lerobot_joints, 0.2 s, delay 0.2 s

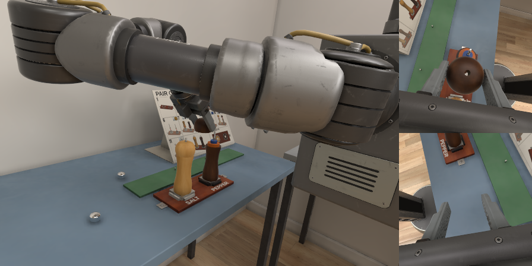R joints 113 64 -118 124 -41 21 -109, 440 -243 163, 5 64 -76, 100 -8 0, 52. L joints 96 41 -84 123 -56 12 -89, 452 76 212, 1 -64 -77, -100 -2 0, 54. Torso joints 729. Camera -19 605 392, 65 -71 -28, -72 -69 9
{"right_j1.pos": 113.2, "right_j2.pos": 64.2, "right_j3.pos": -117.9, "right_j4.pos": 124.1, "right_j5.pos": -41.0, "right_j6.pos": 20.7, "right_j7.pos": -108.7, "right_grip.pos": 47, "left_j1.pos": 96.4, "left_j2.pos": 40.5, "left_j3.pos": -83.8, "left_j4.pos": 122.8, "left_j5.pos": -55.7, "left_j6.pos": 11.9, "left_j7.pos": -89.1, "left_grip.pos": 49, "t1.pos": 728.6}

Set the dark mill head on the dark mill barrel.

{"right_j1.pos": 113.2, "right_j2.pos": 64.2, "right_j3.pos": -117.9, "right_j4.pos": 124.1, "right_j5.pos": -41.0, "right_j6.pos": 20.7, "right_j7.pos": -108.7, "right_grip.pos": 47, "left_j1.pos": 96.3, "left_j2.pos": 40.7, "left_j3.pos": -83.4, "left_j4.pos": 124.1, "left_j5.pos": -55.4, "left_j6.pos": 11.3, "left_j7.pos": -87.7, "left_grip.pos": 40, "t1.pos": 728.6}
